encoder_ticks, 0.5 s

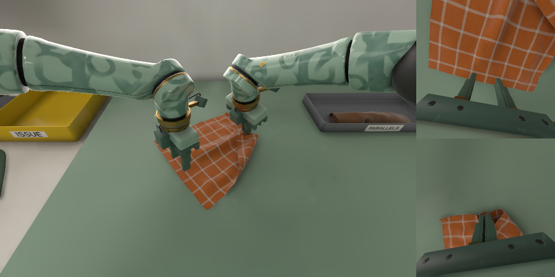R joints 117 9 -126 69 -103 78 89, 644 -118 884, 24 -18 -95, -79 -60 -8, 2. L joints 119 18 -116 94 -99 82 -6, 513 71 896, 1 0 -100, -79 -61 -1, 42. Torso joints 246. Base. Head 0 44. Camera 188 0 1284, 72 0 -69, 0 -100 0
3380,2149,611,2836,877,2933,3057,2,3398,2256,730,3119,927,2982,1977,42,246,0,0,2048,2048,2548

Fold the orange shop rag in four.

3380,2149,611,2835,877,2933,3057,0,3369,2249,721,3111,911,2959,1986,42,246,0,0,2048,2047,2550
